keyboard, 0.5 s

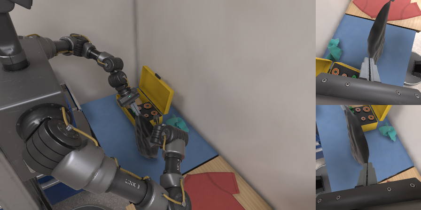R 29 835 722, -1 80 60, 91 -24 34, 1. L -85 835 912, 48 84 -27, -75 22 -63, 2. Base. Camera 1072, 2 65 76, 100 -3 0

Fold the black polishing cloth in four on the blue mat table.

R> d60 r25 s14 i4 q4 l3 x1 L> d58 r25 s11 i1 e4 l5 x2
